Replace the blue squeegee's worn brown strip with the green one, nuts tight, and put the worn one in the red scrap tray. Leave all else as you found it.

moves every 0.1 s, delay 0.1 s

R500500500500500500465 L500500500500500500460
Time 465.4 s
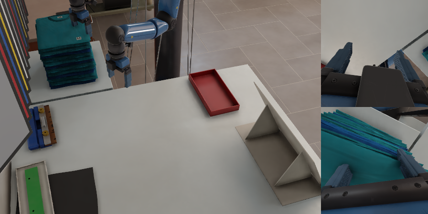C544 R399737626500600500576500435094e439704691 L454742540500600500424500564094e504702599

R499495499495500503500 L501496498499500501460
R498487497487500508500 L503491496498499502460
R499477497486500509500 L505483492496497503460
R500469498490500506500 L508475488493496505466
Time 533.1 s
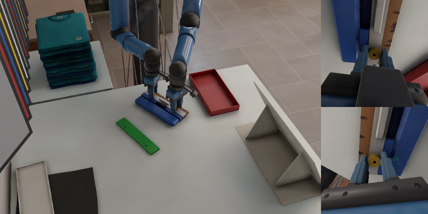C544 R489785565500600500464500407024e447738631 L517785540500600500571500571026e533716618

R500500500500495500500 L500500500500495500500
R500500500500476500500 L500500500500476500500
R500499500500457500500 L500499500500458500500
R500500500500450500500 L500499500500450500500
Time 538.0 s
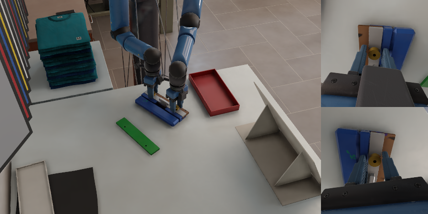C544 R489785564500600500550500587034e447738631 L517785540500600499419500441035e533716618

R500500500500550500500 L500500500500550500500
R500500500500550500500 L500500500500551500500
R500499500500551500500 L500499500500551500500
R500499500500551500500 L500499500500551500500
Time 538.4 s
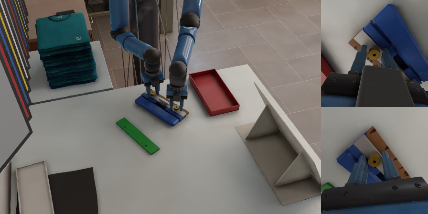C544 R489785564500600500596500526034e447738631 L517785540500600500401500515035e533716618

R500500500500551500500 L500500500500551500500
R500500500500550500500 L500500500500550500500
R500500500500550500500 L500500500500550500500
R500500500499551500500 L500500501500551500500
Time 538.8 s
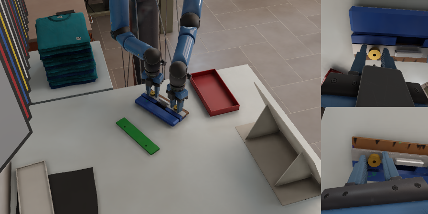C544 R489785564500600501587500450034e447738631 L517785540499600500441500581035e533716618

R500500501499551500500 L500500501499551500500
R500499501500551500500 L500500500499551500500
R500499500500551500500 L500499500500551499500
R500500500500551500500 L500499500500551499500
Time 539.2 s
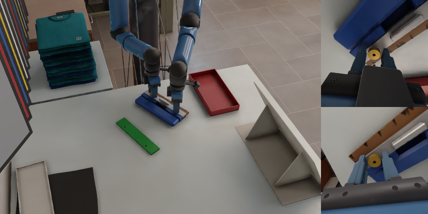C544 R489785565500600500526500403034e447738631 L517785540499600500515500599035e533716618

R500500500500546500500 L499500500500546500500
R500500500500527500500 L499500500500526500500
L500500500500508500500
hold
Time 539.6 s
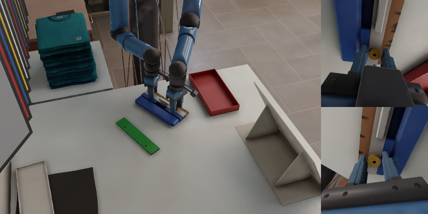C544 R489785564500600500464500407034e447738631 L517785540500600500570500571035e533716617

hold
R500499500500500500480 L500499500500500500479
hold
hold
hold
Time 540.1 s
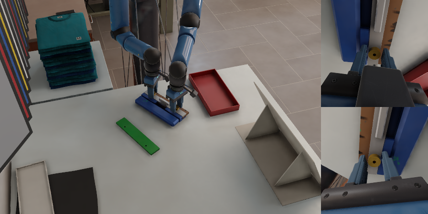C544 R489785564500600500464500407034e447738631 L517785540500600500571500570029e533716617

hold
R500500500
R500500500500495500500 L500500500500495500500
R500500500500476500500 L500500500500476500500
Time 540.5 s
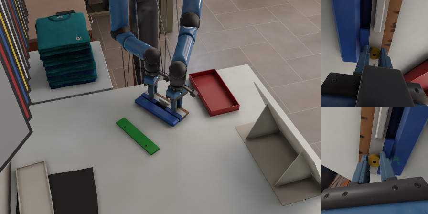C544 R489785564500600500464500407024e447738631 L517785540500600500571500570023e533716617

R500500500500457500500 L500500500500457500500
R500500500500450500500 L500500500500450500500
R500500500500450500500 L500500500500450500500
R500500500500449500500 L500500500500449500500
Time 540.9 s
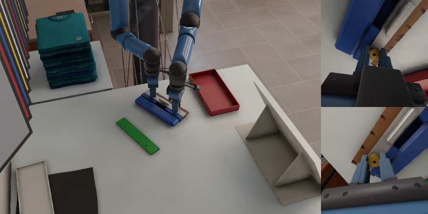C544 R489785565500600500518500402024e447738631 L517785540500600500524500597023e533716617

R500500500500449500500 L500500500500449500500
R500500500500449500500 L500500500500449500500
R500500500500449500500 L500500500500449500500
R500500500500449500500 L500500500500449500500
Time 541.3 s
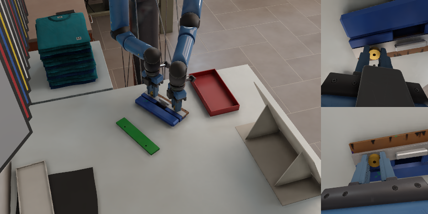C544 R489785565500600500582500443024e447738631 L517785540500600500448500585023e533716618

R500500500500449500500 L500500500500449500500
R500500500501450500500 L500500500500450500500
R500500500501450500500 L500500500500450500500
R501500500500449500500 L500500500500449500500
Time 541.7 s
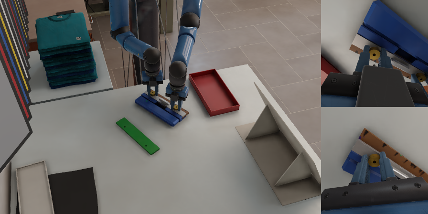C544 R489785565500600500598500517024e447738631 L517785540500600500403500524023e533716618

R501500500500449500500 L500500500500449500500
R501500500500449500500 L500500500500449500500
R501500500500449500500 L500500500500449500500
R501500500500449500500 L500500500500449500500
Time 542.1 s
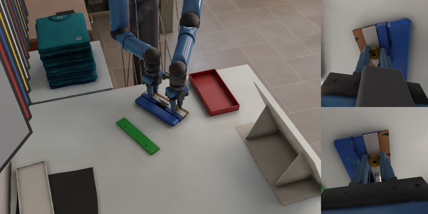C544 R489785565500600500557500582024e447738631 L517785540500600500414500448023e533716618

R501500500500449500500 L500500500500450500500
R501500500500449500500 L500500500500450500500
R501500500501450500500 L500500500500449500500
R501500500501450500500 L500500500500449500500
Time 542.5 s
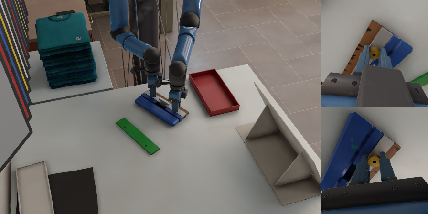C544 R489785565500600500482500598024e446738631 L517785540500600500476500403023e533716618

R501500500500449500500 L500500500500449500500
R501500500500449500500 L500500500500449501500
R501500500500449500500 L500500500500449501500
R500500500500449500500 L501500501500449500500
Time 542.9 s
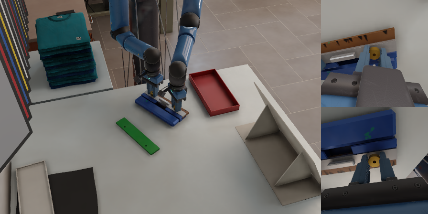C544 R489785564500600500418500557024e447738631 L517785540500600500552500415023e533716618

R500499501500454500500 L501500501500454500500
R500498501500473500500 L500499500500474500500
R500497500 L500497500500492500500
R500495500 L500495500
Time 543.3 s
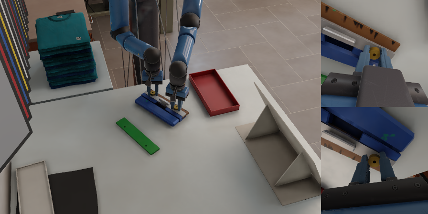C544 R489785565500600500400500498024e446738631 L517785540500600500592500461023e533717618

R500493500 L500493500
R500492500 L500491500
R500491500 L500490500
R500491500 L500491500
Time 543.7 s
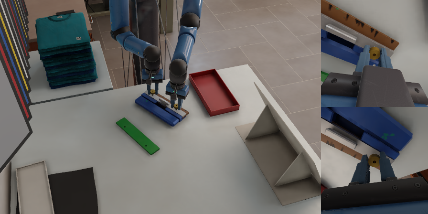C544 R489782565500600500400500498024e447738631 L517782540500600499592500462023e533717618

R500493500 L500493501
hold
R500499501 L500499500
hold
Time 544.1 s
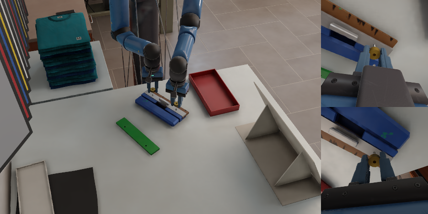C544 R489779565500600500400500498024e447738630 L517779540500600499592500462023e534717619

hold
R505499505 L504500505
R511499512 L510500512
R517500520 L518500521501500500500
R523500526 L524499527
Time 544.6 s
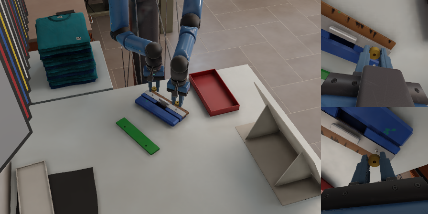C544 R491779567500600500400500498024e446738631 L519779542500600499592500462023e535719621

R525500528 L525501528
R522503526501500499500 L522504525
R515512518 L516513518
R509521510 L509521510
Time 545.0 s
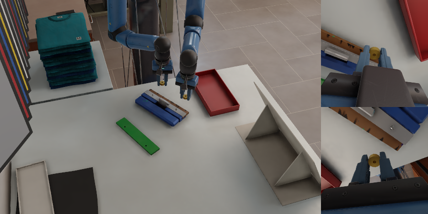C544 R502780579500600499400500498024e443738630 L530780554499600500592501461023e540728633

R504523505 L504523504
R501521501 L501521501
R500516500 L500517500
R500511500 L500512501
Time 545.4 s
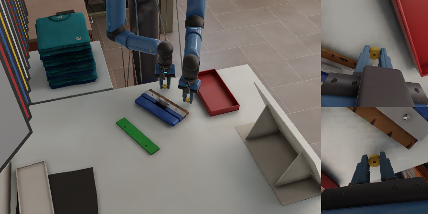C544 R504789581500600500400500498024e441738630 L532789557500600501592501461023e541729636

R500506500
L500501500
hold
hold
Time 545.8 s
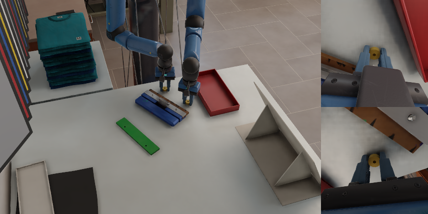C544 R504792581500600500400500498024e441738631 L532792557500600500592500461023e541729636

R500501500500500500534 L500501500500500500540
L500501500500500500540
L500501500500500500540
L500501500500500500540
L500501500500500500540
L499500500500500500530
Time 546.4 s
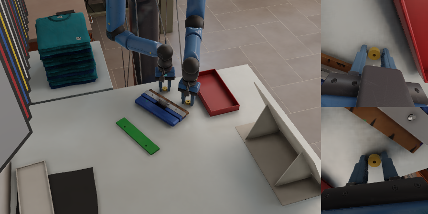C544 R504793581500600500400500498039e441738631 L532793557500600500592500461042e541729636

hold
L500499500
hold
hold
